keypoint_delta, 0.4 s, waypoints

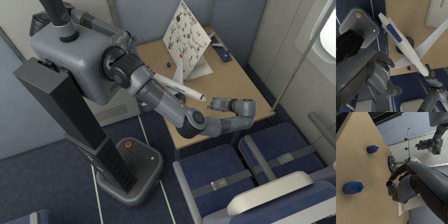R 193 1026 698, -4 81 58, -98 -15 15, 1, tips 15 40 120, 26 72 124, 6 45 63, -14 43 56. L -145 860 785, 81 14 -57, 15 -99 -3, 56, tips 17 -10 124, 27 -83 125, 6 -83 124, -13 -40 66. Base. Camera 1939, -5 84 55, 100 6 0

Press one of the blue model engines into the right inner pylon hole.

R493497470493498501502500499t511535478i496438454m500500500r500499501 L500532500498521501504480499t500488500i499511500m500512500r500500500 B500500500
